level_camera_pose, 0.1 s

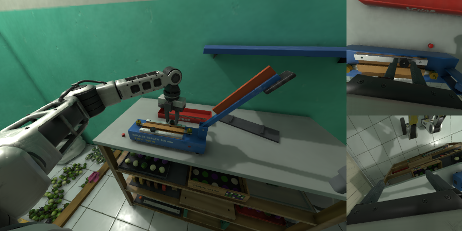R 338 205 74, 0 100 0, -93 0 38, 110. L -6 327 443, 0 100 0, 93 0 -38, 35. Base. Camera 426, 0 56 83, 100 0 0
R584551269500600500407500538110 L499582361500600500593500462035 B500500500

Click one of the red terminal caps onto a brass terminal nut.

L500577361500600500593500464035
